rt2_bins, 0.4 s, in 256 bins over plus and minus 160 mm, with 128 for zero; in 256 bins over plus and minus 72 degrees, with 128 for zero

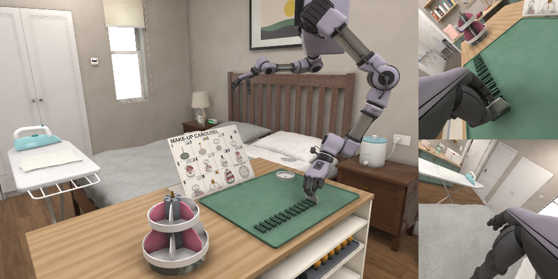R 439 -412 404, 19 1 -98, 98 -7 19, 96, tips 15 -12 123, 26 105 124, 5 106 125, -16 106 122, -40 102 103. L 30 308 58, 0 0 -100, -61 -79 0, 12, tips 15 -34 124, 22 -61 125, 5 -61 125, -11 -40 66, -27 -38 59. Base. Camera 135 1480 603, 26 -93 -26, -96 -26 -4

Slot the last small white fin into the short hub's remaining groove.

0 128 128 128 128 128 128 0 128 128 128 128 128 128 128 128 128 128 128 128 128 128 128 128 128 125 128 128 128 227 128 126 128 128 130 128 128 129 128 128 128 128 128 128 128 128 128 128
